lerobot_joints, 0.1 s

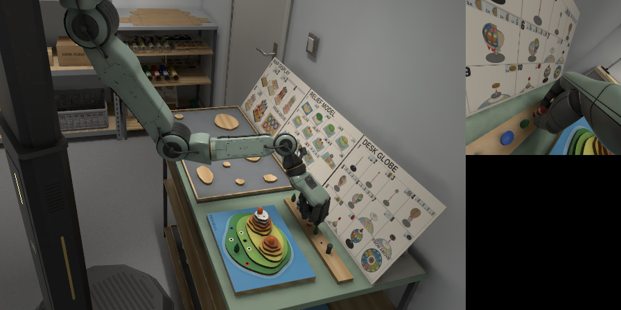R joints 39 27 74 -27 -71 44, 555 -479 48, 1 -5 -100, 16 -99 5, 11, tips 20 35 149, 20 78 150, 8 52 89, -14 48 80. Torso joints 680. Base. Camera -315 -1066 904, 55 64 -54, 79 -61 8
{"j1.pos": 38.8, "j2.pos": 26.6, "j3.pos": 73.7, "j4.pos": -27.2, "j5.pos": -70.7, "j6.pos": 44.4, "grip.pos": 10, "thumb_x.pos": 19.7, "thumb_y.pos": 34.6, "thumb_z.pos": 148.9, "index_x.pos": 20.4, "index_y.pos": 78.4, "index_z.pos": 150.4, "middle_x.pos": 7.7, "middle_y.pos": 51.9, "middle_z.pos": 89.4, "ring_x.pos": -13.7, "ring_y.pos": 48.3, "ring_z.pos": 80.0, "t1.pos": 680.3, "forward.pos": 0.0, "left.pos": 0.0, "turn_left.pos": 0.0}

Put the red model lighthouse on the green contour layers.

{"j1.pos": 38.8, "j2.pos": 26.6, "j3.pos": 73.7, "j4.pos": -27.2, "j5.pos": -70.7, "j6.pos": 44.4, "grip.pos": 8, "thumb_x.pos": 19.7, "thumb_y.pos": 36.6, "thumb_z.pos": 148.9, "index_x.pos": 20.9, "index_y.pos": 75.7, "index_z.pos": 150.3, "middle_x.pos": 7.5, "middle_y.pos": 52.2, "middle_z.pos": 89.0, "ring_x.pos": -13.7, "ring_y.pos": 48.2, "ring_z.pos": 79.3, "t1.pos": 680.3, "forward.pos": 0.0, "left.pos": 0.0, "turn_left.pos": 0.0}
